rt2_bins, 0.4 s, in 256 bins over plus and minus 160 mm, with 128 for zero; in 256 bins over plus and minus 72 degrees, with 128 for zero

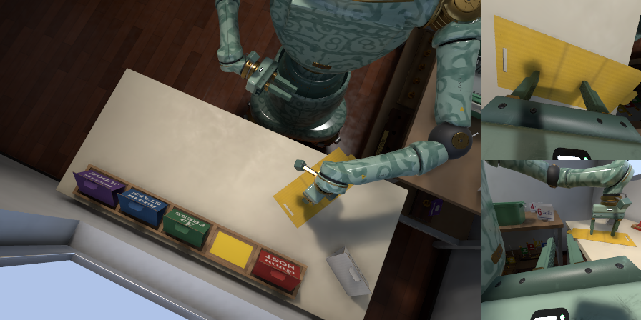R 293 -78 98, 32 95 -1, 93 -31 20, 24. L 542 70 14, 1 1 -100, -83 55 0, 80. Base. Camera 749 -118 1062, -22 -5 -97, -25 97 0

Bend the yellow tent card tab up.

0 127 140 122 126 127 127 200 116 115 128 128 128 138 70 128 128 128
